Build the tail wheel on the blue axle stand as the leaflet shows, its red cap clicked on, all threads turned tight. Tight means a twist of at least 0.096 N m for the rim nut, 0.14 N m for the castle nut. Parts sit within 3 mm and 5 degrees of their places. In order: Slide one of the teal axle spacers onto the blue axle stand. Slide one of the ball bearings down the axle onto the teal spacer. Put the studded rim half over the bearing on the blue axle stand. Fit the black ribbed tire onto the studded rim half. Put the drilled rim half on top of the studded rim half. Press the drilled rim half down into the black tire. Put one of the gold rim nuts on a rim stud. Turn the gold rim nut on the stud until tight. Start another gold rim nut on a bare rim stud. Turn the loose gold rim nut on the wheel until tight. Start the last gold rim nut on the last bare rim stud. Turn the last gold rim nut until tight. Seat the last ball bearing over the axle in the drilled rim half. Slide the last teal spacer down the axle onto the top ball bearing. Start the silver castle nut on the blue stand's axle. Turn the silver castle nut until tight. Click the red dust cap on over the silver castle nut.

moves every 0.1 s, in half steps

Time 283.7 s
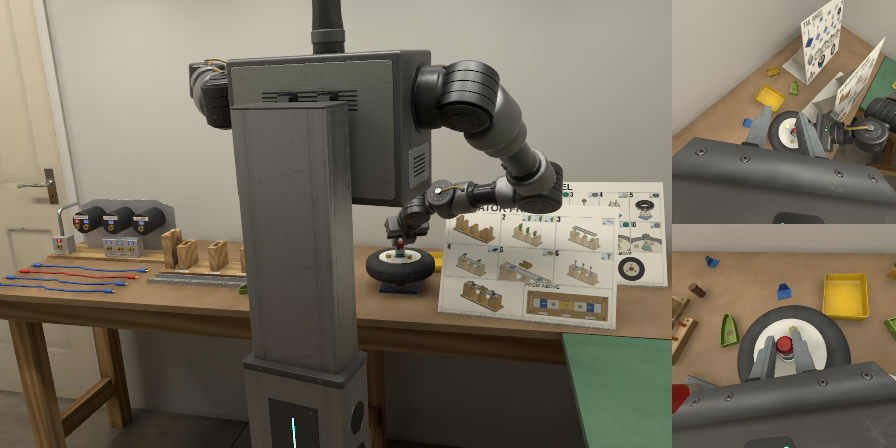C515 R541625647487566574599500517023e612571567 L525562663573566518524500403034e413506658

R500496500503500500500
hold
hold
hold
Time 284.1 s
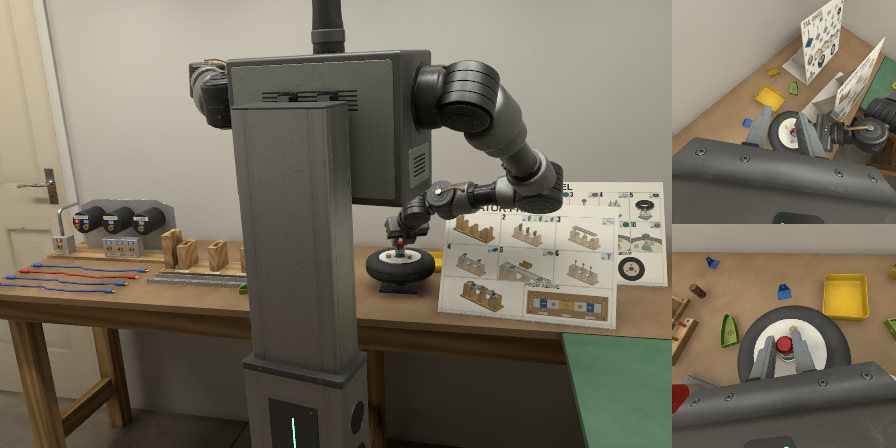C515 R541625647487566574599500517023e612571567 L525561663573566518524500403034e413506658

R500498500
R500500500501500498515
hold
hold
hold
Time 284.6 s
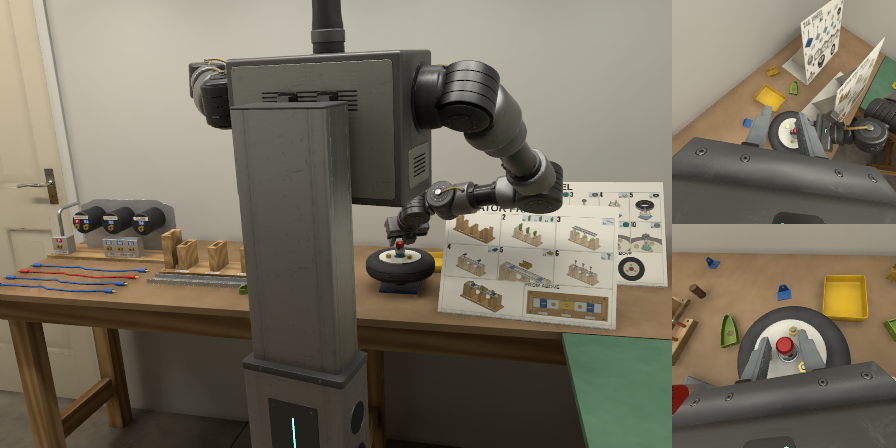C515 R541625647488565575599500517038e612571567 L525561663573566518524500403034e413506658

hold
hold
R504480485
R506460469
R508442451
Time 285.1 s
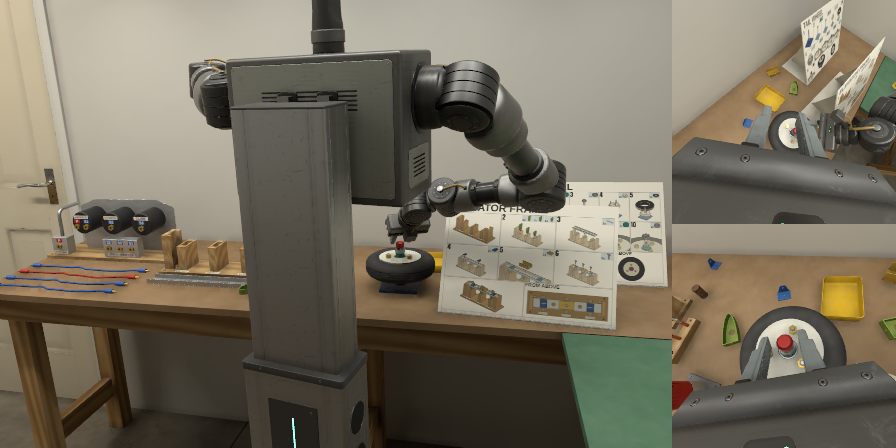C515 R541622645488565575599499517038e614570566 L525562663573566518524500403034e413506658

R510432439
R509430433
R509436433499500502500
R508450445
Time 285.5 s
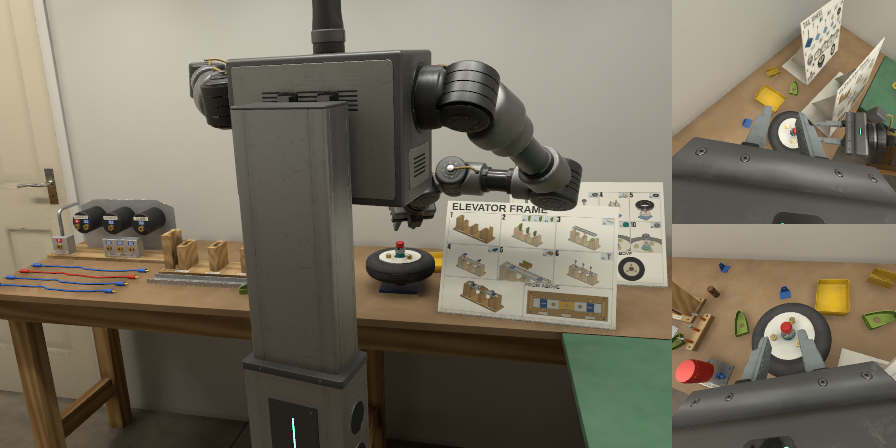C515 R543608631487565575599500517038e619568562 L525561663573566518524500403034e413506658

R509462463
R505482484
R502496494
R501504498498502499500
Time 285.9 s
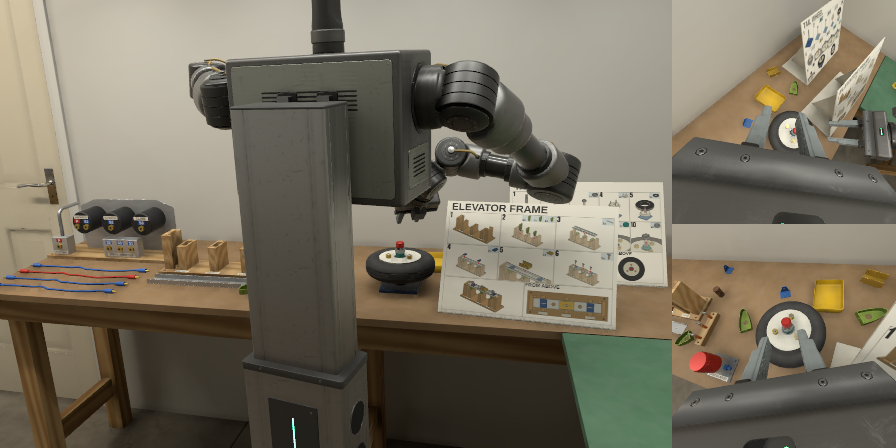C515 R544603627487565574599500517038e619565565 L525562663573566518525500403034e413506658

hold
R500500500
hold
hold
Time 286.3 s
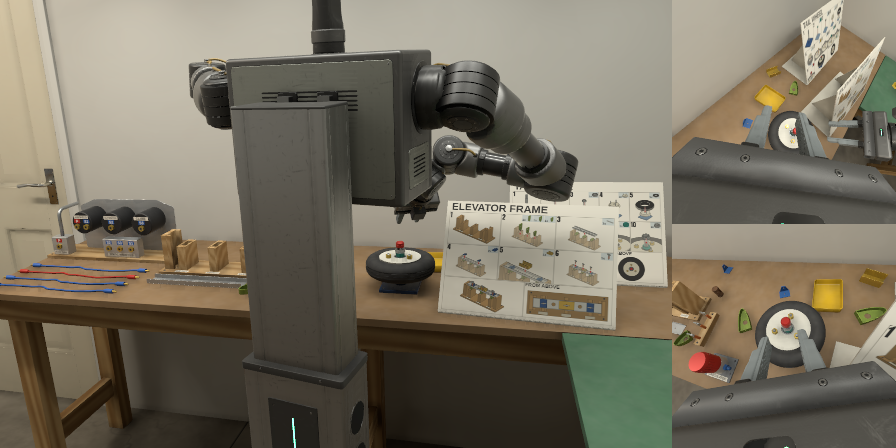C515 R544603626488566574599500516038e618564567 L525561663573566518524500403034e413506658

hold
hold
hold
hold
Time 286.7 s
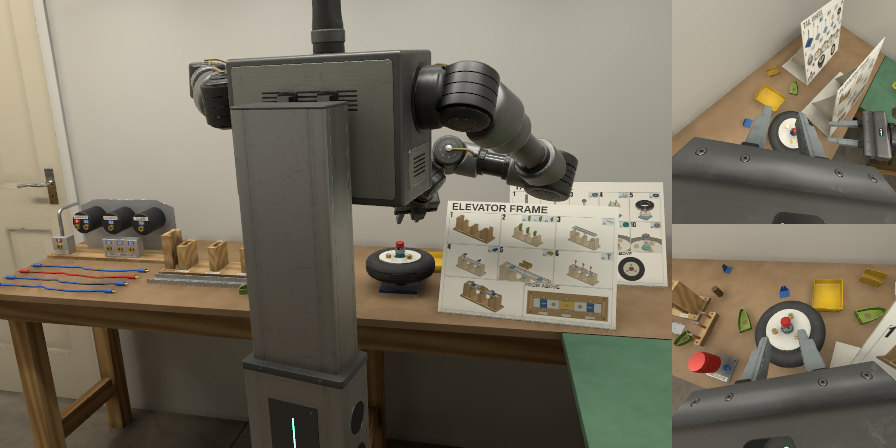C515 R544603626488566574599500516038e618564567 L525561663573566518524500403034e413506658

hold
hold
hold
hold
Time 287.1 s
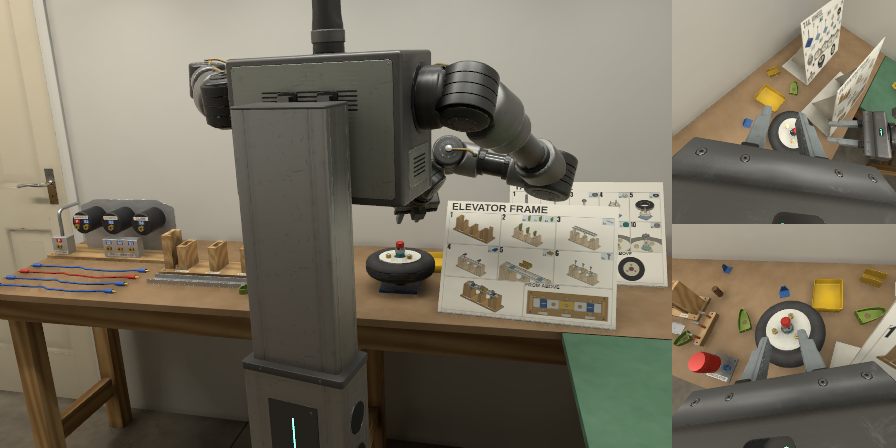C515 R544603627488566574599500516038e618564567 L525561663573566518524500403034e413506658

done
